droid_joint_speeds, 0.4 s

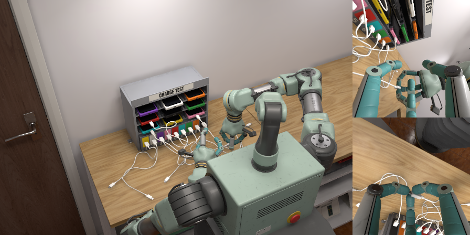R joints 91 40 -100 119 116 -97 25, 424 -161 87, 0 0 -100, 9 100 0, 8, tips 0 -13 131, 11 5 133, -11 4 133. L joints 28 24 -71 135 -15 -67 -88, 435 -55 166, 82 -58 0, 15 21 97, 50, tips 0 36 147, 27 -16 147, -27 -16 146. Torso joints 394. Base. Camera -544 495 1253, 69 -30 -66, -42 -91 -3

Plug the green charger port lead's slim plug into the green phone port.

[0.02, -0.25, 0.28, -0.41, 0.33, -0.35, -1.45, 1.00, 0.000, -0.001, 0.003, 0.000, 0.000, 0.000, 0.002, 0.003, 0.000, 0.45, 0.01, -0.53, -0.07, -0.04, -0.37, -0.83, 0.82, 0.000, -0.038, -0.011, -0.045, 0.025, -0.018, 0.044, 0.024, -0.016, -0.005, 0.000, 0.000, 0.000]
